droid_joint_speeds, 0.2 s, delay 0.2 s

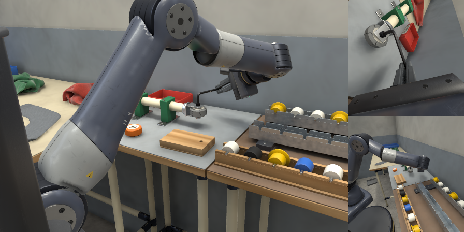R joints 64 48 57 61 80 -12, 489 -430 108, 79 35 -50, 46 19 86, 5. Torso joints 320. Base. Camera -385 -153 384, 92 -14 -37, -16 -99 -5

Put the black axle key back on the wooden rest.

[0.02, -0.03, 0.04, 0.04, -0.01, 0.00, 1.00, 0.000, 0.000, 0.000, 0.00]
